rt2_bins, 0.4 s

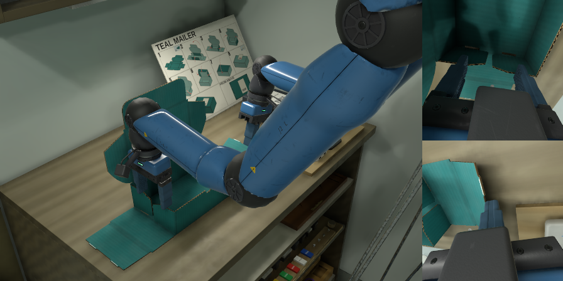R 567 -244 50, 1 27 -96, -5 -96 -27, 0. L 574 136 83, 1 -5 -100, -100 5 -1, 76. Base. Camera -91 706 774, 55 -65 -53, -77 -64 -1

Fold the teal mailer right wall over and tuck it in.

0 129 152 134 179 125 127 254 128 128 128 128 128 128 45 128 128 128
